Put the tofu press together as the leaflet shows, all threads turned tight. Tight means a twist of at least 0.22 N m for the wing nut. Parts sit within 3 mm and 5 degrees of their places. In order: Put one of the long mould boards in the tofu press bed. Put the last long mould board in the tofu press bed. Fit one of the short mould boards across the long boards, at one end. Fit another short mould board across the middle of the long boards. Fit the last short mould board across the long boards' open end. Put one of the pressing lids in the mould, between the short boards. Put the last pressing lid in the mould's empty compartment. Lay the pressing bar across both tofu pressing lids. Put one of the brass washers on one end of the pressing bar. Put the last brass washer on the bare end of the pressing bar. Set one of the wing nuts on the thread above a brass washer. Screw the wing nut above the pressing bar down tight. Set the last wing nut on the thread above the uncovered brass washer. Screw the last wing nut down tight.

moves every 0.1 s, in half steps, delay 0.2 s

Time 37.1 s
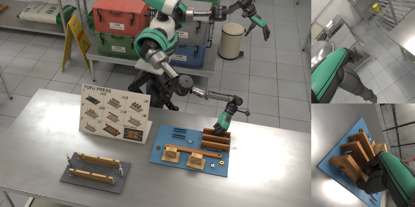C544 R599873578453588510479500402003t515533624i516558626m506544575r490540566l478539559e547800601 L656767676500600500406500534096t515512623i521394624m504394625r487393622l472396602e611770749

Rt500506498i501493497m500500498r500500499l501500499
Rt501511497i502490496m500500497r500500497l501500497
Rt501511496m500500497
R499496502t501511497i502490497m500500497r500500497l501500497
R499480502i501489496m500500497r500500497
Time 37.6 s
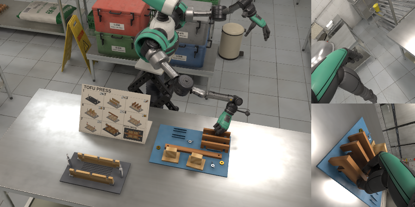C544 R599873578453588510479500402001t515534624i517556626m506544571r490540563l479539557e547800601 L656767676500600500406500534096t515512623i521394624m504394625r487393622l472396602e611770749

R498460499m500500497l501501498
R493438497500498500500m500500497r500500497l500500498
R479426491500496500500
R455420482500488500500m500500497r500501497l500500498e441460442
R434424470500480500500
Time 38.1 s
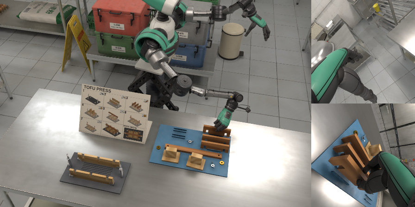C544 R596860577453588509481500402001t515534624i516556626m506544567r490540559l479539554e542796595 L657767677500600500406500534096t515512623i521394624m504394625r487393622l472396602e611770749

R415436462499476502500m500500497r500501498l500501499
R405450459499474502500
R400464458499470502500
R399472457502470501500m500501499r500501499l500501499
R399480457502470501500
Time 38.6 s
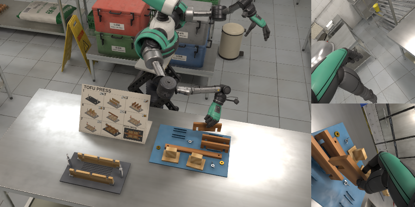C544 R574847567452588497505500400001t515534624i516556626m507544564r490541557l478540552e517787580 L656767676500600500406500534096t515512623i521394624m504394625r487393622l472396602e611770749

R397484455500470500500
R394488456499470502500r499501499l500501500
R394488456499470502500
R397486455500470500500
R396488454500470500500e373446546
